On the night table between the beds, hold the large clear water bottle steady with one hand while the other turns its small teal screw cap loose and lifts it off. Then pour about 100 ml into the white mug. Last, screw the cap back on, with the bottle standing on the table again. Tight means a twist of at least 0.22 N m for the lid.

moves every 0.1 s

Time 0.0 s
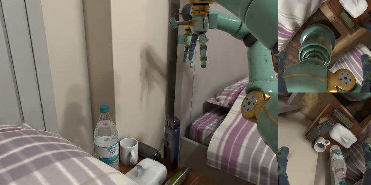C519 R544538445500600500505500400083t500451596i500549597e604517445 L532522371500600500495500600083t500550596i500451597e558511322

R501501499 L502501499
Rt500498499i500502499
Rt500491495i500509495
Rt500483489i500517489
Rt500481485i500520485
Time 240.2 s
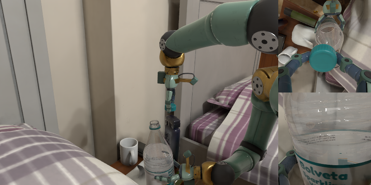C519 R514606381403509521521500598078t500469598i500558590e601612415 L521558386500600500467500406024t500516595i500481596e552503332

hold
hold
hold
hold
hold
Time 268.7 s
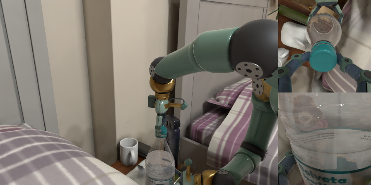C519 R515612379403509521522501598078t500468598i500557591e601612414 L514573382500600500467500406024t500516595i500481596e545512329

L501501500500529501500t500466474i500544457
L501501500500540500500t500466473i500544455
L501501500500548500500
L501501499500551500500
L501501500500552500500
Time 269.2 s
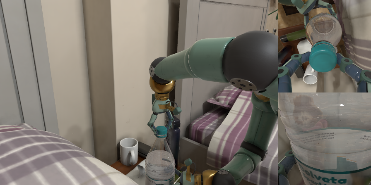C519 R515612379403509521522501598078t500468598i500557591e601612414 L514574382500600500410500456024t500516595i500481596e542517326

L501501500500552500500
L501501500500551501500
L501500499500551501500
L502500499500552500500
L502501500500552500500
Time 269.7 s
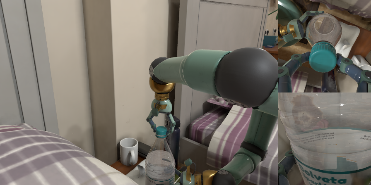C519 R515612379403509521522501598078t500468598i500557591e601612414 L514574382500600500414500551024t500516595i500481596e539522324

L502501500500551501500
L502500499500551501500
L502500499500552500500
L502501499500552500500
L501501499500551500500
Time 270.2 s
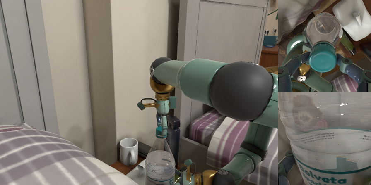C519 R515612379403509521522501598078t500468598i500557591e601612414 L515574382500600500495500600024t500516594i500481596e537527323

L501500499500551500500e499503501
L502501499500552500500
L502501498500552500500
L501500498500552500500
L501501498501551500500
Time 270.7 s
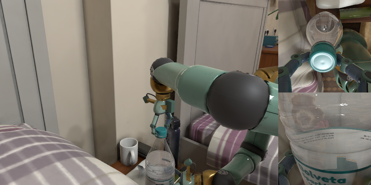C519 R515612379403509521522501598078t500468598i500556591e601612414 L515574382500600500580500559024t500516594i500481596e536530323

L501501498501549500500
L501500499500540500500
L501500499500529500500
L501501499500521500500
L501500499500517500500t500467475i500544455
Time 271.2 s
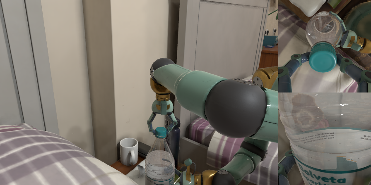C519 R515612379403509521522501598078t500467598i500556591e601612414 L515574382500600500600500496024t500516594i500481596e536533322

L501500499500515500500
L501500499500513500500
L501500499500508500500
hold
hold
